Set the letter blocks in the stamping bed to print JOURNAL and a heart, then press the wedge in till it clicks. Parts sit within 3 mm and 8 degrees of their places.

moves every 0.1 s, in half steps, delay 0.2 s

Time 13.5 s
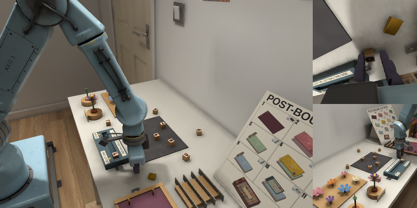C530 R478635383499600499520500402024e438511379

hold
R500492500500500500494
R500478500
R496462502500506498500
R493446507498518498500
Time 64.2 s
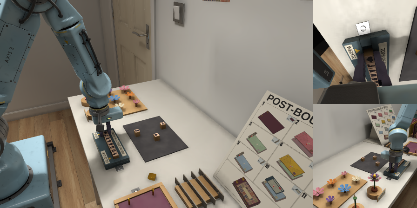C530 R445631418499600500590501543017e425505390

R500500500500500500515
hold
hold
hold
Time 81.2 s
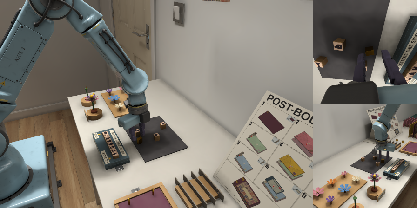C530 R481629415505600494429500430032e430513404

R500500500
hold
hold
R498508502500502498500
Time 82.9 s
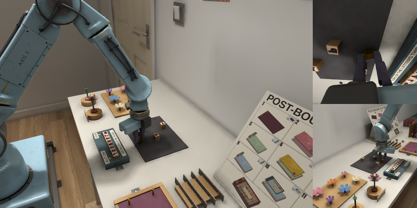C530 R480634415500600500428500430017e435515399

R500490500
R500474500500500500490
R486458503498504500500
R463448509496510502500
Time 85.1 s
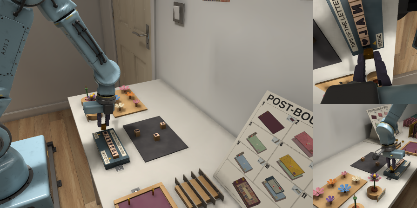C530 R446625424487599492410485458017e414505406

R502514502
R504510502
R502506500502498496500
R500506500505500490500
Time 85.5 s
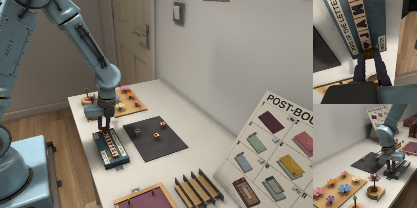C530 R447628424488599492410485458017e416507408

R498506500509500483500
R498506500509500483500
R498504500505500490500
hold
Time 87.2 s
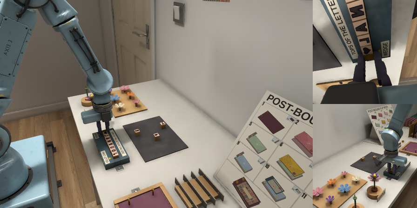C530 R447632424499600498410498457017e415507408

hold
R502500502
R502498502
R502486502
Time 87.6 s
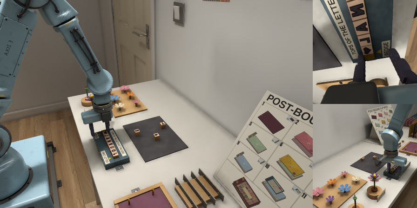C530 R447632424500600498410499457045e415507407

R500470500
R500442500
R500418500
R498408498
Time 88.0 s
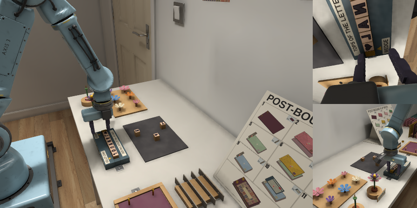C530 R447630424500600498410499457045e413505406

R500412498
R500434498
R500462500
R502482502
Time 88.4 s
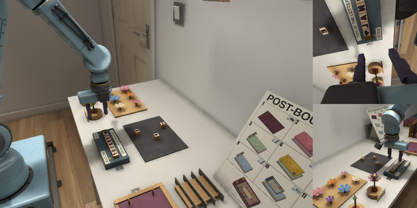C530 R447610424500600499410499457045e401498395

hold
hold
hold
hold
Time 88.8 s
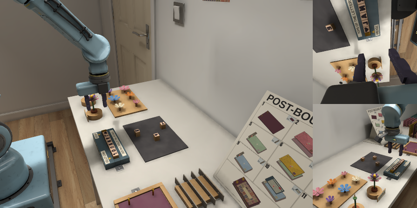C530 R447604424500600498410499457045e398496391

hold
hold
hold
hold
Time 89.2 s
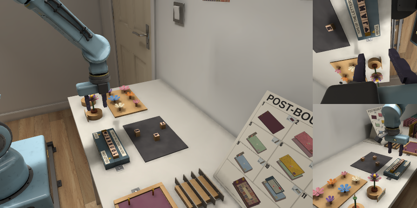C530 R447604424500600498410499457045e398496391

hold
hold
hold
hold
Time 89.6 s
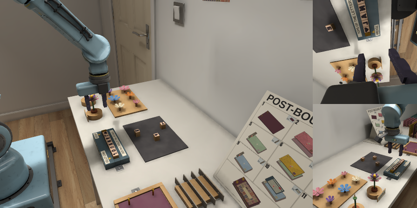C530 R447604424500600498410499457045e398496392

done
